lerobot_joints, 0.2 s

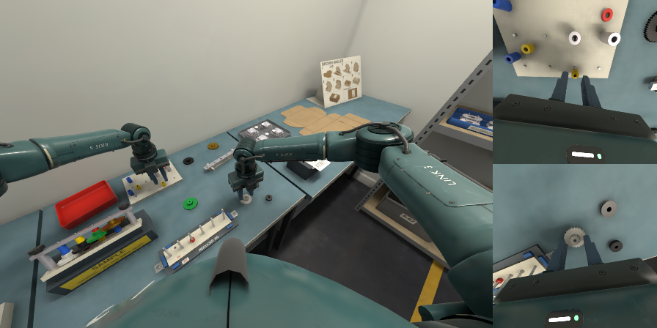R joints 81 15 -105 83 -97 72 -133, 469 -30 37, 0 1 -100, 39 -92 -1, 33. L joints 85 41 -107 69 -87 70 -129, 553 300 51, 0 0 -100, 39 -92 -1, 26. Torso joints 433. Base. Camera 111 -6 544, 71 -5 -70, -7 -100 0
{"right_j1.pos": 81.4, "right_j2.pos": 15.2, "right_j3.pos": -104.5, "right_j4.pos": 82.8, "right_j5.pos": -96.5, "right_j6.pos": 72.0, "right_j7.pos": -133.2, "right_grip.pos": 30, "left_j1.pos": 84.8, "left_j2.pos": 40.6, "left_j3.pos": -106.5, "left_j4.pos": 69.2, "left_j5.pos": -86.7, "left_j6.pos": 70.4, "left_j7.pos": -128.6, "left_grip.pos": 23, "t1.pos": 432.8, "forward.pos": 0.0, "left.pos": 0.0, "turn_left.pos": 0.0}

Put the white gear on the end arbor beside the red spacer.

{"right_j1.pos": 80.2, "right_j2.pos": 14.6, "right_j3.pos": -105.3, "right_j4.pos": 81.7, "right_j5.pos": -97.4, "right_j6.pos": 71.2, "right_j7.pos": -133.2, "right_grip.pos": 30, "left_j1.pos": 84.9, "left_j2.pos": 40.6, "left_j3.pos": -106.5, "left_j4.pos": 69.2, "left_j5.pos": -86.7, "left_j6.pos": 70.4, "left_j7.pos": -128.5, "left_grip.pos": 23, "t1.pos": 432.8, "forward.pos": 0.0, "left.pos": 0.1, "turn_left.pos": 0.0}
